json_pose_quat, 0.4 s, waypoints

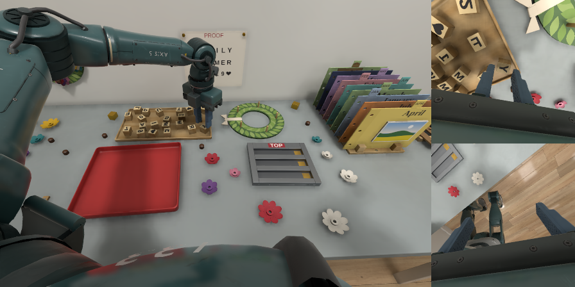R 319 -269 1134, 0 0 -100, 0 -100 0, 110. L 540 238 848, -1 0 -100, -28 -96 0, 31. Base. Head 21 46. Camera 105 29 1238, 65 25 -71, 36 -93 0
{"right": {"position": [0.319, -0.269, 1.134], "rotation": [0.000, 1.000, 0.000, 0.000], "gripper": 0.110}, "left": {"position": [0.540, 0.238, 0.848], "rotation": [0.000, -0.990, 0.143, 0.005], "gripper": 0.031}, "base": [0.000, 0.000, 0.000], "head": [0.367, 0.796]}

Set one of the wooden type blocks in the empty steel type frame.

{"right": {"position": [0.318, -0.269, 1.135]}, "left": {"position": [0.541, 0.237, 0.829], "rotation": [0.002, -0.990, 0.143, 0.001]}, "head": [0.365, 0.795]}
